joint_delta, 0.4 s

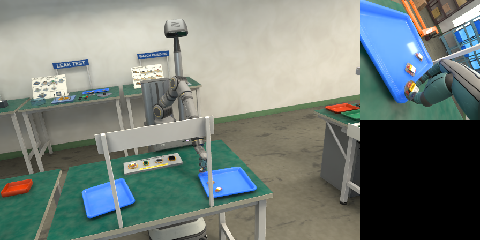R joints -35 36 -24 103 -11 8 18, 563 100 57, 2 -18 -98, 99 14 0, 7, tips 13 25 104, 13 52 105, 6 37 59. Torso joints 576. Base. Camera 1732 -243 777, -92 19 -34, 24 97 -9

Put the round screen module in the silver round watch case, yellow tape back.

R155544138671587611819493t500504500i500497500m500500499 B500500500
